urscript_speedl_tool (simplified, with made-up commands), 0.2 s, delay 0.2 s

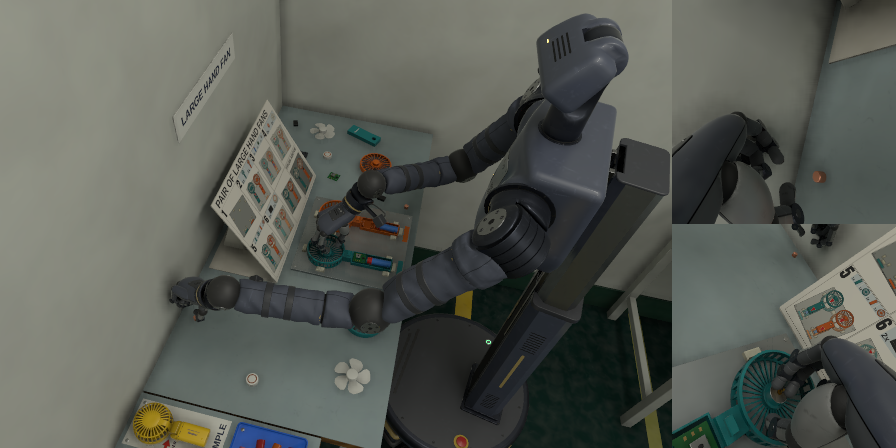R 51 1131 873, -1 100 -1, -93 -1 -36, 24, tips 14 26 124, 24 65 124, 6 65 124, -10 41 62, -22 40 56. L -289 1120 652, -30 94 -16, 58 5 -81, 11, tips 18 -28 106, 18 -65 108, 6 -43 74, -10 -40 66, -21 -39 60. Base. Camera 1169, 4 76 64, 100 -6 0

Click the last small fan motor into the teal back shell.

right: speedl(in_tool([-0.003, -0.001, 0.003, 0.00, 0.00, 0.00]), a=5)
right: rq_move(181)
right: set_thumb([0.000, 0.000, 0.000])
right: set_index([-0.003, 0.010, 0.001])
right: set_middle([0.003, 0.011, 0.004])
right: set_ring([0.000, -0.001, 0.006])
right: set_little([0.004, -0.003, 0.006])
left: speedl(in_tool([0.000, 0.000, 0.000, 0.00, 0.00, 0.00]), a=5)
left: rq_move(224)
left: set_thumb([0.000, 0.000, 0.000])
left: set_index([0.000, 0.000, 0.000])
left: set_middle([0.000, 0.000, 0.000])
left: set_ring([0.000, 0.000, 0.000])
left: set_little([0.000, 0.000, 0.000])
set_base([0.000, 0.000, 0.00])
